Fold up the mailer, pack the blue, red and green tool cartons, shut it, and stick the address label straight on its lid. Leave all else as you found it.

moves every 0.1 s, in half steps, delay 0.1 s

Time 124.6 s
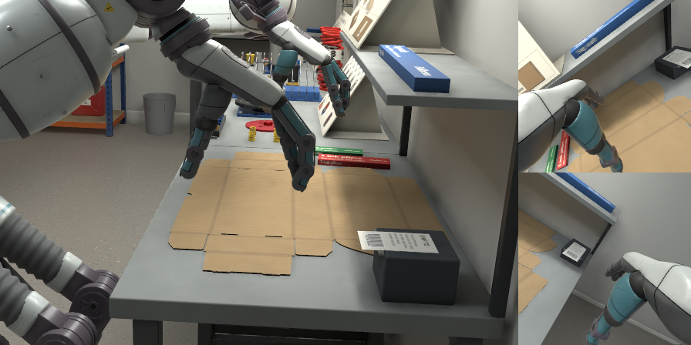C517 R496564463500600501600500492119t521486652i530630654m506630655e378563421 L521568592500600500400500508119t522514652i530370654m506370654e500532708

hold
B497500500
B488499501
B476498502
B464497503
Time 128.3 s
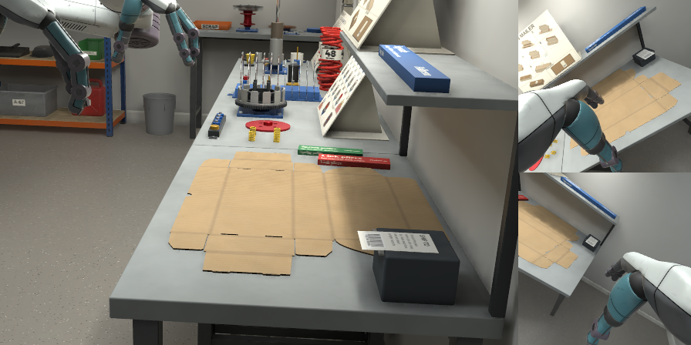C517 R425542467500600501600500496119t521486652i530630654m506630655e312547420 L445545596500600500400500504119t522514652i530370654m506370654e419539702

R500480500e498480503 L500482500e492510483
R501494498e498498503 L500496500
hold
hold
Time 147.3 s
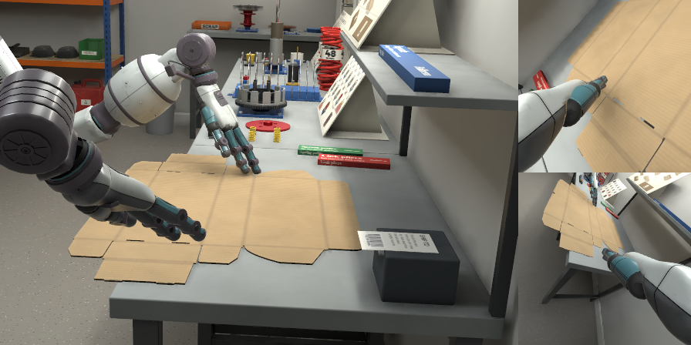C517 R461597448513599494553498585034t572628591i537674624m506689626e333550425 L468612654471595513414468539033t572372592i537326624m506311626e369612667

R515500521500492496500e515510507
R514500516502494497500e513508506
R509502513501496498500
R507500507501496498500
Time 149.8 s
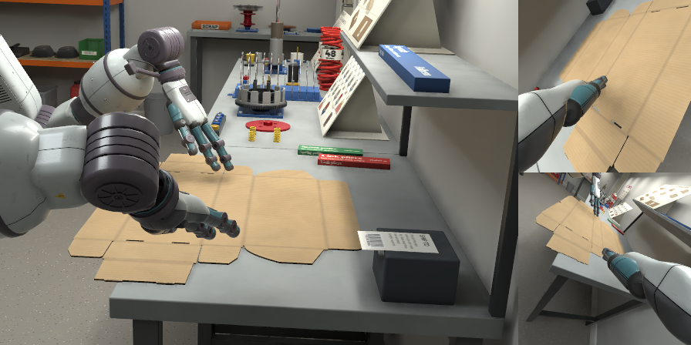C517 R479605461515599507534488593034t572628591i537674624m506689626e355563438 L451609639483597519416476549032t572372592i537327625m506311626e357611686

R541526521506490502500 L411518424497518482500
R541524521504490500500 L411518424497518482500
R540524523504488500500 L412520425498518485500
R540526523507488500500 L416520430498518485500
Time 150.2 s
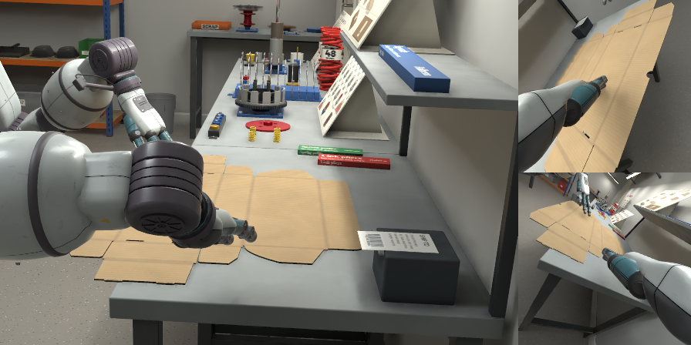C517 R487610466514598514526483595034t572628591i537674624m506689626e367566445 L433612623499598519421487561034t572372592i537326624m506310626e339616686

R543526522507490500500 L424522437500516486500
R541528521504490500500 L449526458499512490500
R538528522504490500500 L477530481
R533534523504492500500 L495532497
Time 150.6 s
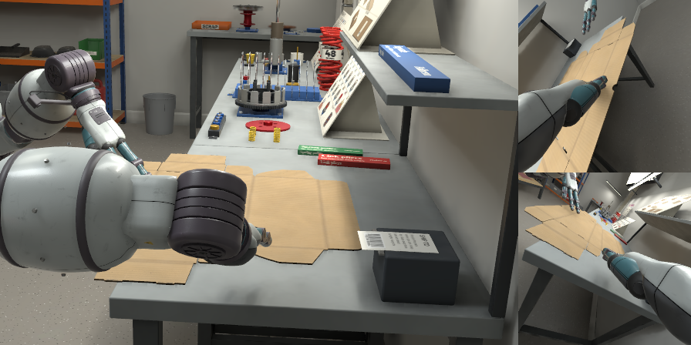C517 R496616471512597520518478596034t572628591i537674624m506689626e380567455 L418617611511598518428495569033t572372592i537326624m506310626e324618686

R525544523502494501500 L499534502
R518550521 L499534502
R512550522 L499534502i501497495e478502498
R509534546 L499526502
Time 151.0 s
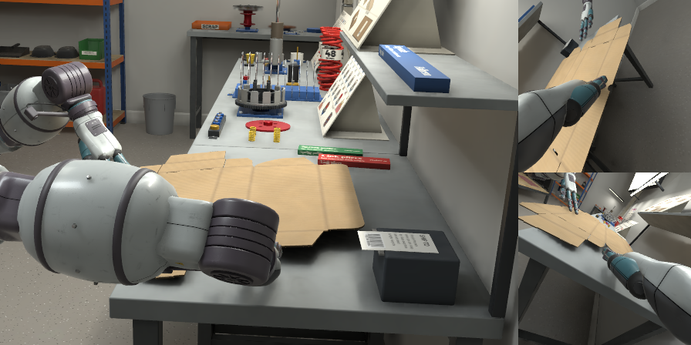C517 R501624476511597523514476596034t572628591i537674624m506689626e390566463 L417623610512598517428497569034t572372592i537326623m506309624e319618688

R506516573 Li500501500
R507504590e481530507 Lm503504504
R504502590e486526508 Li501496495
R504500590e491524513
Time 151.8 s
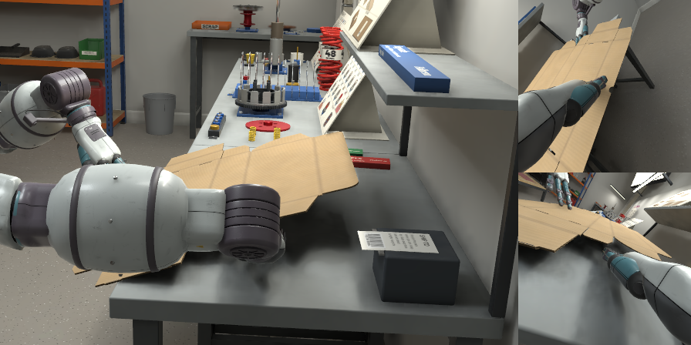C517 R503629506511597522514477596034t572628591i537674624m506689626e388576470 L417625610513598516428498569035t572372592i538325623m505308622e315618688

L503464499i499500500m503506507
R500500500m500500499 L508458491i500495493
L513462480499498502500m499499499
L528478452496496500500m498497497
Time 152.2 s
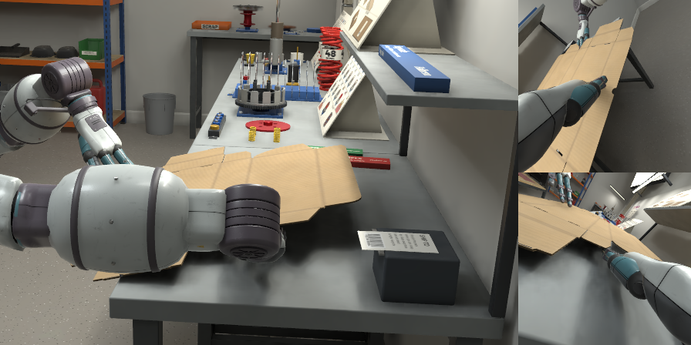C517 R503629506511597522514476596033t572628591i537674624m506689626e387576470 L418619609512598517428496569031t572372592i537327625m509314629e322618686

Rm501500500 L543492421492494497500i501496495m498497497
L551502402490494496500
Rm500499501 L551502397490494496500i500501500
Rm500500501 L552502400490494494500i500501500
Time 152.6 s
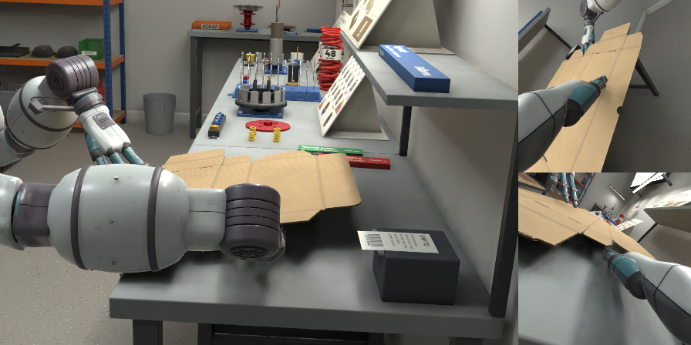C517 R503629507511597522514476596033t572628591i537674624m507689626e387576470 L426616595512598513425500567034t572372592i537326623m507311626e332622672

Rm500500501 L551502402490494494500i500501500e554500449
Rm500501499 L546508409490496494500i501494492e565490484
L543516421490496494500e562486499
L530536446e526494500
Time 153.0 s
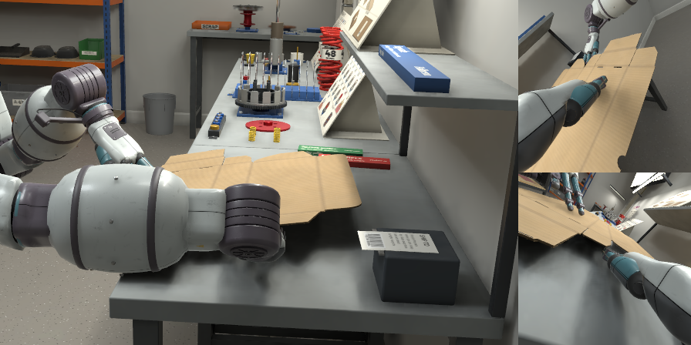C517 R503629506511597522514476596033t572628591i537674624m507689627e387576470 L437617572515599507423507563032t572372592i537328626m507311626e347622659

L518552469
L504552486
L499542497
L499540502i502498496
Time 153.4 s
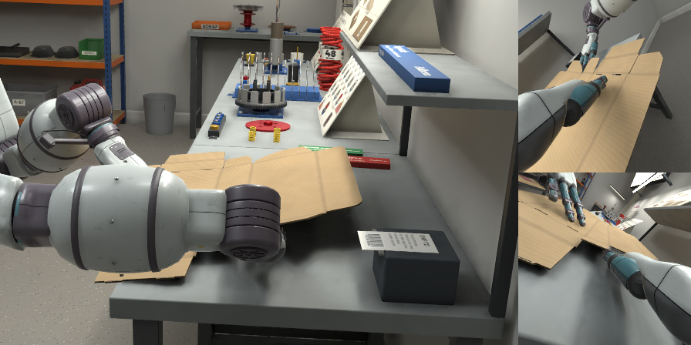C517 R503629506511597522514476596034t572628592i537674624m506689626e388576470 L441624566517598504422511562035t572372592i536325622m505309624e346622659

Rt501500500m500501499 L501542503i503498497
L499536502i503499498m503503504
Li503504503m503504505
Rt500501499 Li504504503
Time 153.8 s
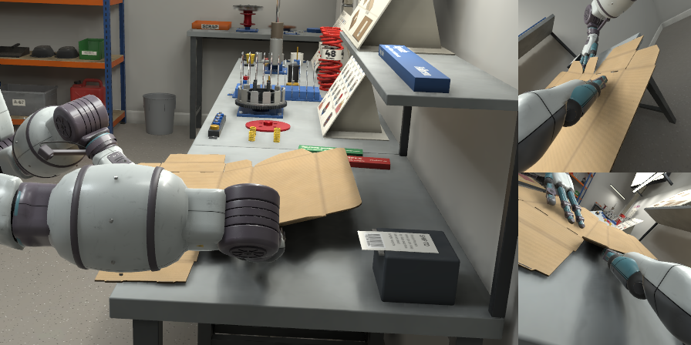C517 R503629507511597522514477596033t572628592i537674624m507689627e387576470 L441628566521598501423516561038t572372592i535321617m505307621e342623662

Li504505503m504506507
Rm499502498 L499522502i505502499m504507507
Rt501500499 L499526502i505503500m504506507
Rm499502497 L499528502i505501499m504508509
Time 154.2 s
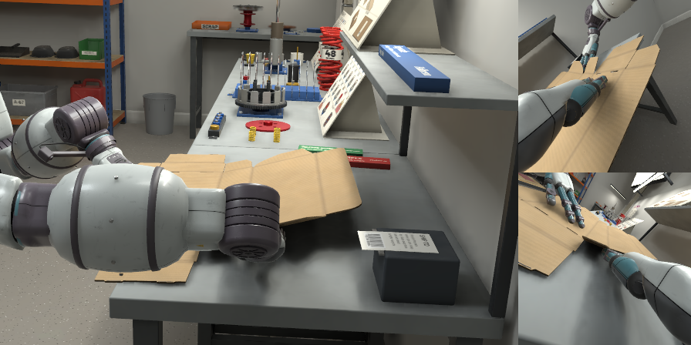C517 R503629507511597522514477596033t572628592i537674624m506689626e387576470 L441629566521598500423517561038t572372592i537320615m505307621e341623662

Rm500503496 L497528501i504503502m503507508
Rm500503496 L497528501i503504504m503508510
Rt500501499m500501498 Li503504506m503508510
Rm500501498 Li503505507m503509511
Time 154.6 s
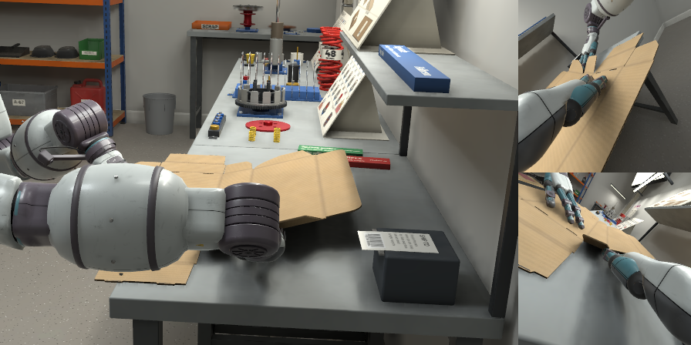C517 R503629507511597521514477596034t573628592i537674624m506690625e387576470 L441630566522598500422517561039t572372592i538319611m506305619e340623662

Li503506508m504511513
Rt501500499 Li502506508m504512514
L499524502i502506509m504513514
Rt500500499m501502498 L499528502i502507509m504513515
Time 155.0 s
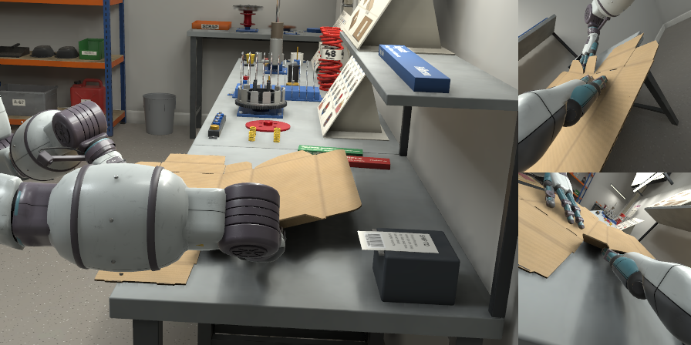C517 R503629507511597521514477596033t573628592i537674624m506689626e387576470 L441630566522597500422518560039t572372592i538319613m506306620e340623662

L499534502i502507509m504514515
Rt500501499 L497536501i502507509
Rt499501499 Li502507510m504515516
hold
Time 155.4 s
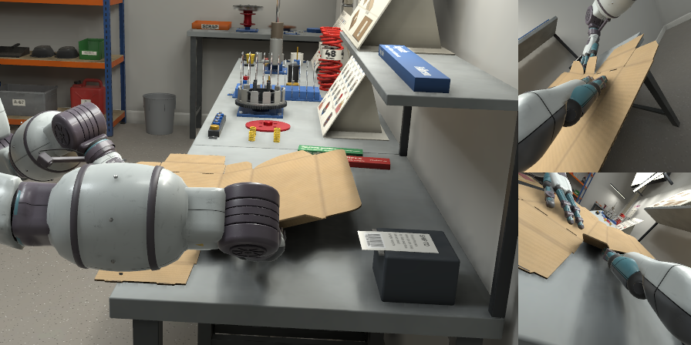C517 R503629507511597522514477596034t573628591i537674624m506690626e388576470 L441630566524597498423520560039t572372592i538319614m506307621e339623662

Li502510512m505516517
Rt499500500 Lm505517517
L498534503i503510512m505517518
R501498498t498501500 Li502511513m505518518
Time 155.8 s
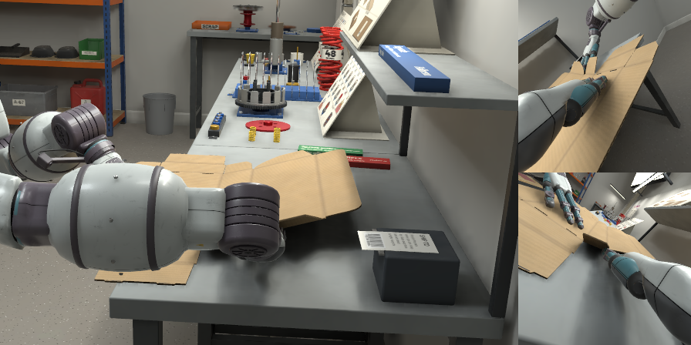C517 R503629507511597522514477596033t572628591i537674624m506690626e388576470 L441630565524597498423521560038t572372592i538319615m505307622e339623663

R500480493t501500500 L498536503m505518518
R498456489503498499500t498501500 L498538503m505519519
R487436491t499500500 Li502511512m506520520
R472428499m501502497 L496540502i502512512
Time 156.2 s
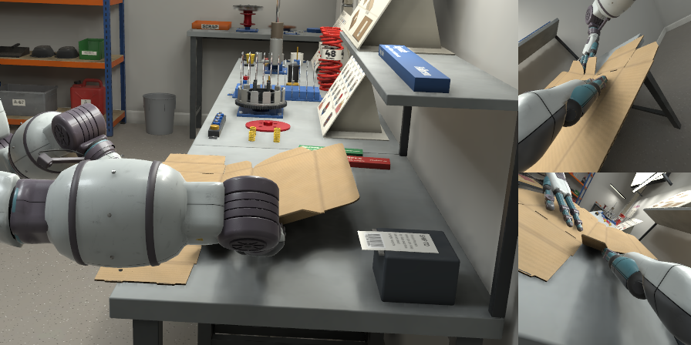C517 R503625505511597522514477596033t572628592i537674624m506689627e387575468 L442630565525597497423521561038t572372592i538320616m505308623e338623663

R460430500i501506493 L495540504m506520520
R453434503t501500500i502508490 Li502513513m506521520
R446444503t501500500i502509488m499499501e452496455 Li502514514
R438452504t501500500i503509487m499499502 Li502515515m506520519
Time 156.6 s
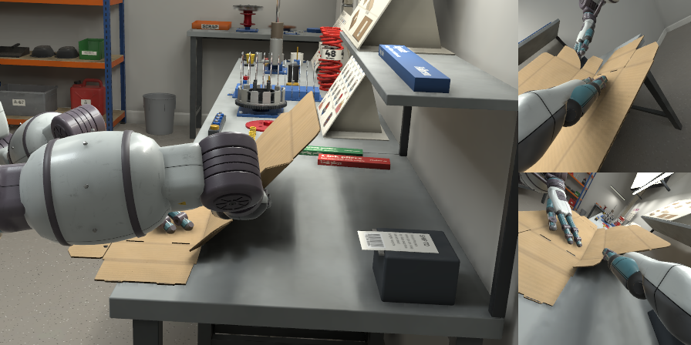C517 R494609505512597521514477596032t572628592i535670628m507691624e377574457 L442630565525597497423522560037t572372592i538321617m505309624e338623663

R430466503i504509487 L495542504m506521519
R424478504i505507489 Li502515515
R421496504502496501500i505503494 Lm507521519
R424510504i506503495 Li502515515m507521520
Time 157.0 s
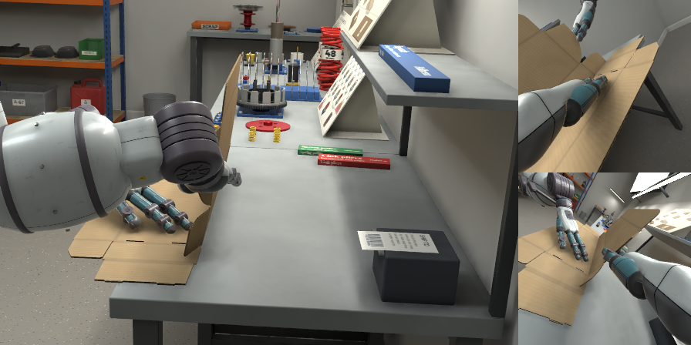C517 R481603506512597522515477596035t573628592i535677618m506690626e367574450 L442630565526597497423523560036t572372592i538321618m506309625e338623663

R427528503i506503495 Li502516515m507522520
R430540503i507503497 Li502516516
R441546503i508502499
R457548504
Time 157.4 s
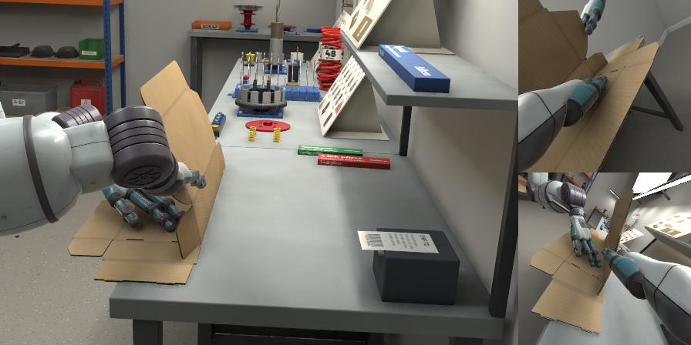C517 R465606506511597523516475596037t573628592i532681611m506690626e352575444 L442630565526596496423523560036t572372592i538322618m506310625e338623663

R469550504i511498504 L496548507i501517517m507523520
R473550504i512495508e478502493 L496546507i501518517
R482538505i513494510 Li501518518
R491526504i514492512m501500500 Li501519518m507523521
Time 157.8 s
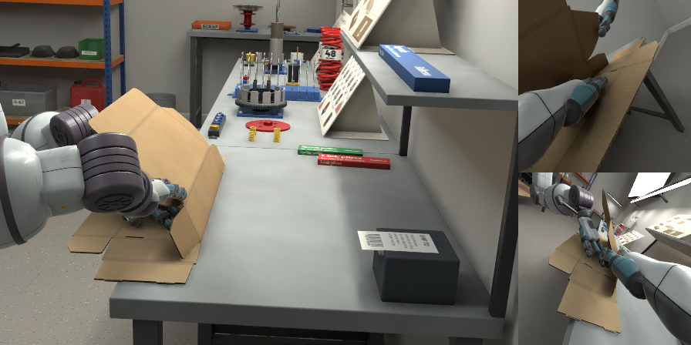C517 R458612506511596527517472594041t573628592i531687604m506691624e344577442 L442629565527596495424524560036t572372592i538321617m506309624e338623663

R500516504i512491511m501499501 Lm506521518
R504510500i507493509
Rt498501500i505493508 Li501515514m505520517
Ri504492509 L497544505m505519517
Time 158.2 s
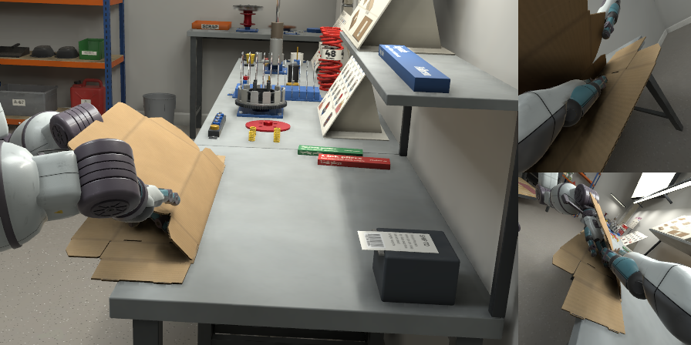C517 R456615507511596525514473595038t574627592i544682613m506690625e343577442 L442629565526596496424523560033t572372592i538324621m507313628e338623663

Ri503491511 Li501514513
Rt499501499i503491510 Lm505518516
Ri502489512 Li500514513m505518516
Ri501490511 Li500513513m505517515
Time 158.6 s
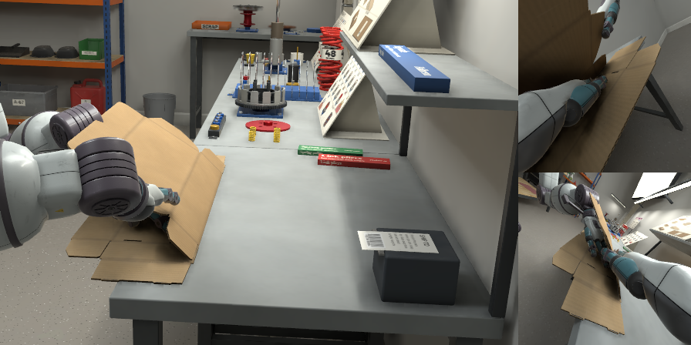C517 R456614507511596525514473595037t574627592i545680616m506690626e343577442 L441629565526596496424523560034t572372592i538324621m507312628e338623663

Ri500489512 Li500513512
Ri499489512 Lm505516515
Rt498501500i499488513
Ri498488513 Li500513512m505516515
Ri497488513 Lm505516515
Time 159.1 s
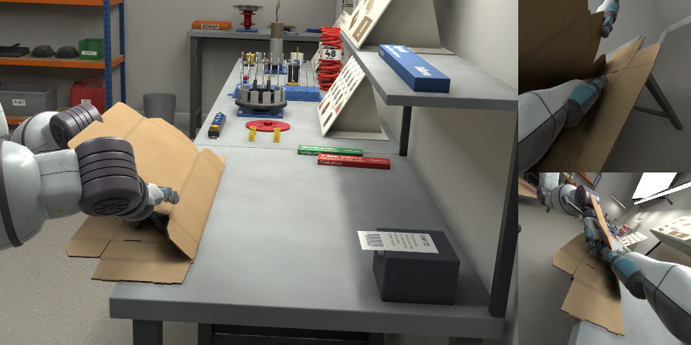C517 R456614507511596526513473595036t574628592i543679617m506690626e343577442 L441629565526597497423523560034t572372592i538323620m507311627e338623663

Rt499500499i496488513 L500542504i500513512
Ri496488512 Lm504516514
Rt497501499i497488512
Ri498489511 Lm504515514
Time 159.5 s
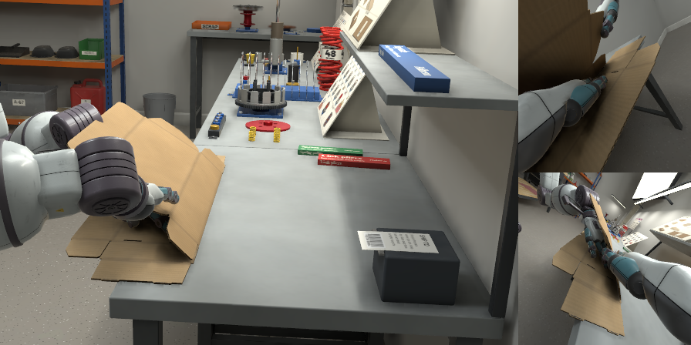C517 R456614507511596526513473595035t573628591i538677620m506690626e343577442 L441630565526597497423522560034t572372592i538323620m507311627e338623663

Rt495502500
Rt498501500 Li501513513
Rt498501500i500490510
Rt497501500i501490510 L500542504
Rt497501500 Li501513513m505515515
R516502494i501491509
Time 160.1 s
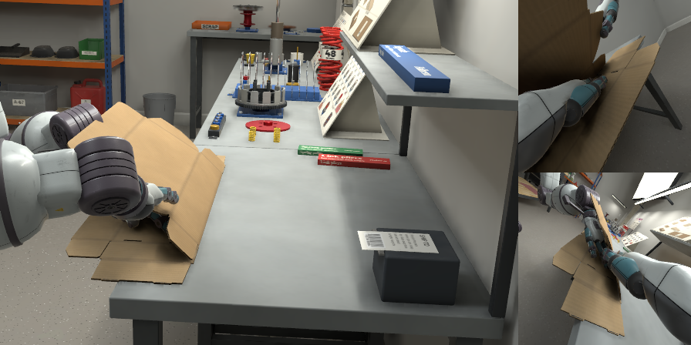C517 R456614507512596525513473595034t571628591i536676620m506690626e343577442 L441630565526597497424522560035t572372592i537323619m506311626e338623663

R528488494t500501500i502491509 L500542504
R545470493 Lm505515514
R556460493i502494506
R571458493
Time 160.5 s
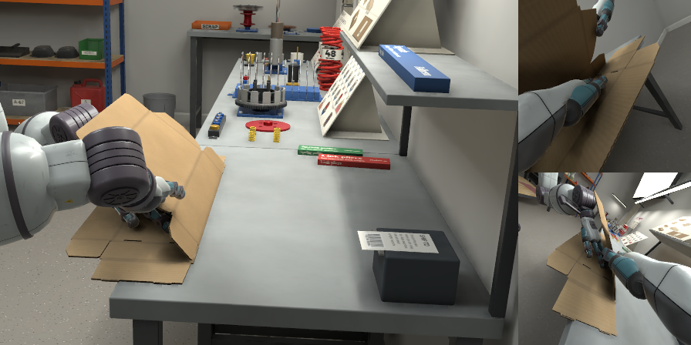C517 R460610507511596524513474596032t572628591i537672625m506690626e348576443 L441630565526597497424523560035t572372592i537323619m506311626e338623663

R579468496i502498501 Lm505514514
R576490492t499500500i501501499
R565520491t500499500
R537560486t501499500i500500501 L500542504i501513514
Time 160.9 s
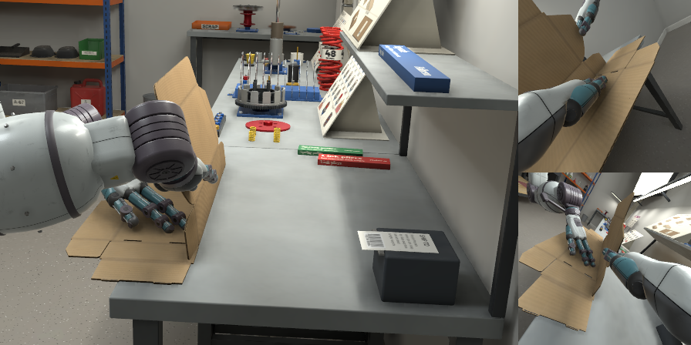C517 R475603506511597523513476596030t571629591i538669627m506690625e362575448 L441630565526597497424523560035t572372592i537323619m506311626e338623663

R510596480i500501500
R492616479i500504495e477528509
R492612476i500505494e480524509 L501542503i501515514
R508550458i501505494 Li501516515
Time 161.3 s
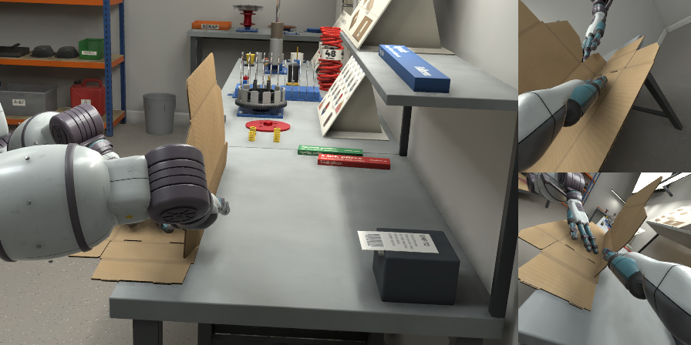C517 R478622502511597523513476596033t572628591i537673624m506690625e363580453 L441630565526596496424523560035t572372592i537322619m506310626e338623663

R525478435 Li501515514m505514513
R536430421i500502498 Li501513513
R535428423
R537430424
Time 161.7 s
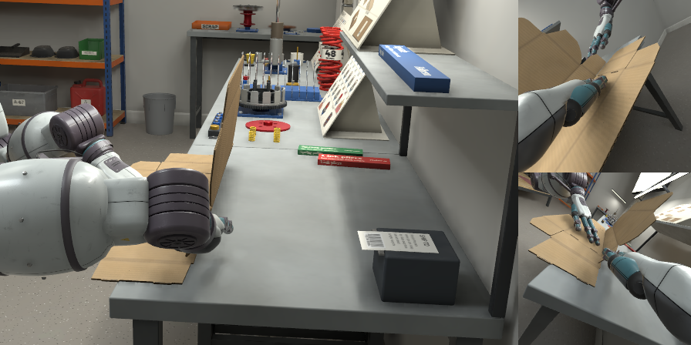C517 R482619491511597523513476596035t572628591i538677620m506690625e366576452 L441630565526596496424523560035t572372592i537323620m506311627e338623663

R536434428 Li501513512
R525456450 Lm504513513
hold
L500542504
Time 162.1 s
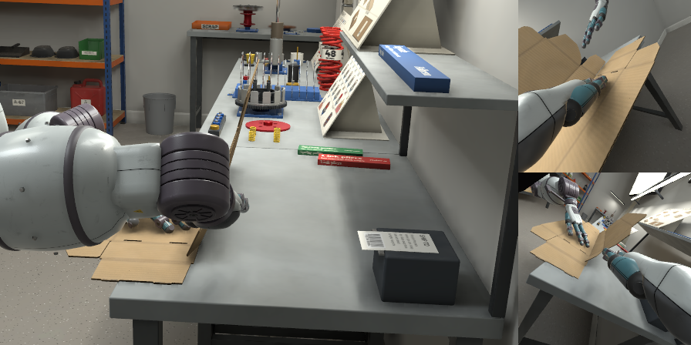C517 R488605477511597523513476596036t572628591i538678619m506690625e374567450 L441630565526596496424523560035t572372592i537323619m506311626e338623663

hold
Li502514513
L500542504
R506506499 Li502514514
R507508497 L500544504i501515515
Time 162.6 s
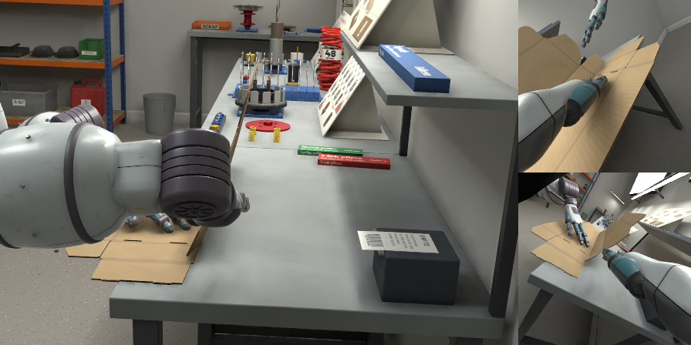C517 R488605477511597522513476596036t572628591i538678619m506690625e374567450 L441630565526597497424523560035t572372592i538323619m506310626e338623663

hold
R506508499 Li501514514
hold
Li502515515
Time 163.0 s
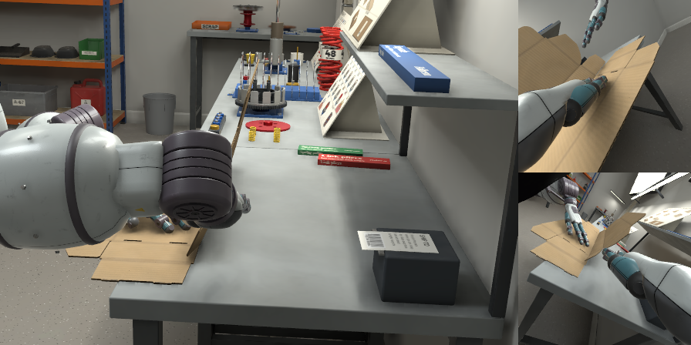C517 R488605477511597522513476596036t572628591i538678619m506690625e374567450 L441630565526596496424523560035t572372592i537322619m506310625e337623663

R497502498 L500536504
R461490494502500501500 L497506508
R425476490e416498449 L496472510
R412466501 L494446510
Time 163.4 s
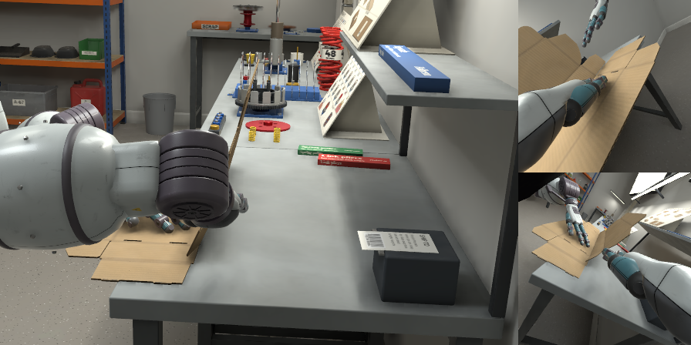C517 R485604477511597522513476596036t572628591i538678619m506690625e371568448 L441629566525597497423521561034t572372592i539324621m508312627e339623663

R418462521 L490432515i499508507m501509508
R440462554502496504500 L479442536508508510500i498499499m499496497
R458462577501494506500 L466466561506514506500i499489489m497490491
R467462593500492507500 L453490584504518505500i499488488m497490491
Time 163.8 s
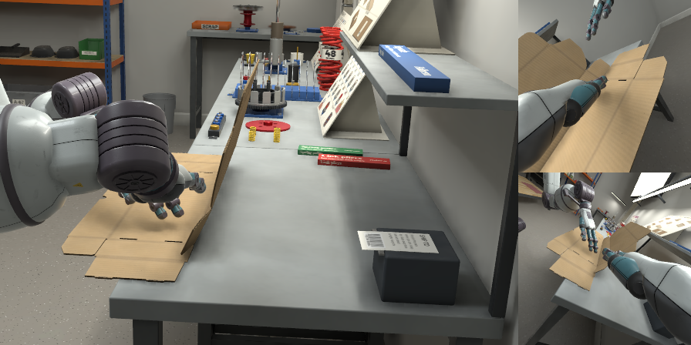C517 R469597480511597522513476596036t572628591i538678619m506690625e355566439 L438617569518598503424512564023t572372592i538336632m510322638e347622662

R469460597500492507500 L448498593502522504500i500491491m498493492
R468460598500490507500e513500506 L444502595501522503500
R469460597500492507500e517498506 L444502595501522503500m499500499
R469460597500492504500 L443504597501522503500m499501500
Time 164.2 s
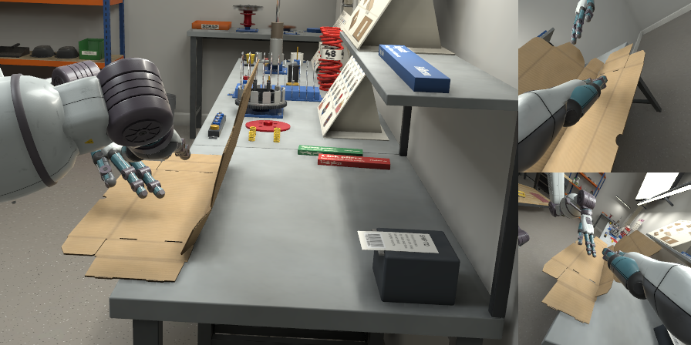C517 R462589500505598522508478597036t572628591i538678619m506690625e356567440 L428615587518598502434511574033t572372592i538323620m507314630e339617683

R473464592500492504500 L445504598499524502500m500501500
R482478558 L443506597502526501500m500494493
R493492522 L444506595504530500500
L444508592504532500500
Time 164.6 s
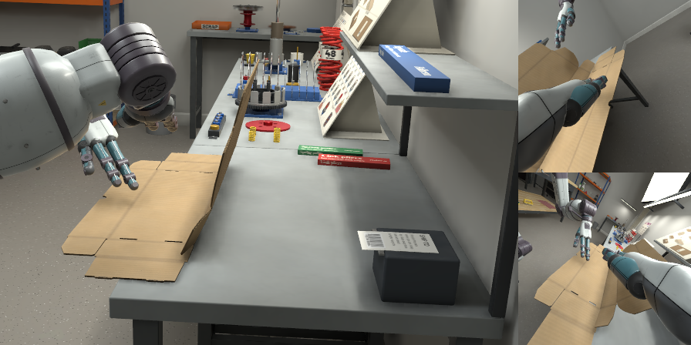C517 R456581518501598520504480598036t572628591i538678619m506690625e360567442 L415616609518598499450510586032t572372592i538323620m506315632e324599717

L445510593503532502500m500500499
L449514588503530502500m500500499
L457520579503526502500m500501500e466384587
L480536554502516501500m500494493
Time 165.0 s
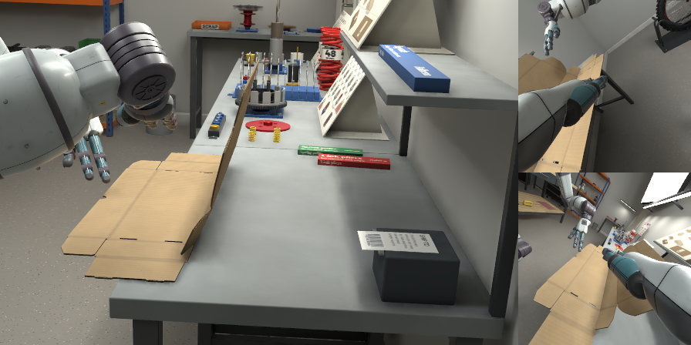C517 R456581518501598521504479598036t572628591i538678619m506690625e360567442 L405618625517598498468508594032t572372592i538323620m506316633e317580736

L502552530
L514562516
L515558510m500501500
L510536506m500501500
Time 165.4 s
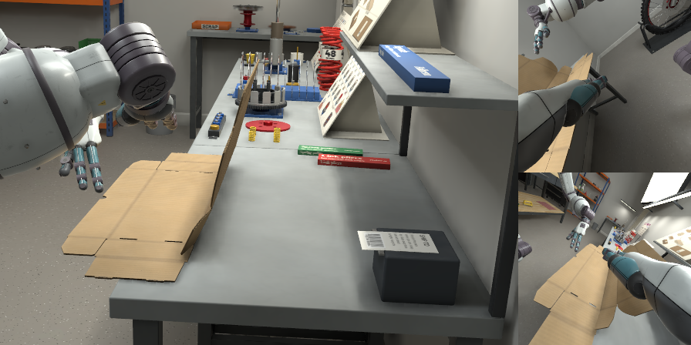C517 R456581517501598521505479598036t572628591i538678619m506690625e360567442 L404627633517599497475507597034t572372592i538323620m506313630e313572742

Lm500501500
Lm500493492
hold
hold
